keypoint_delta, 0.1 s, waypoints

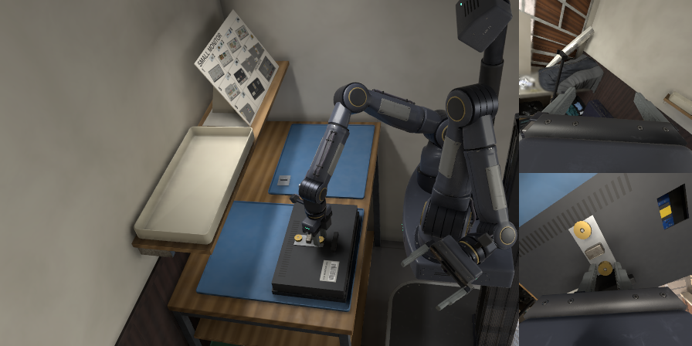R -21 1288 1131, 0 100 0, 60 0 80, 32. L 207 998 705, -87 8 -48, -47 -35 81, 110. Base. Camera 1370, -11 65 76, 98 17 0

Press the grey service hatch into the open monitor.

R500492500490500487509500513 L501501498500498503497499502 B500500500
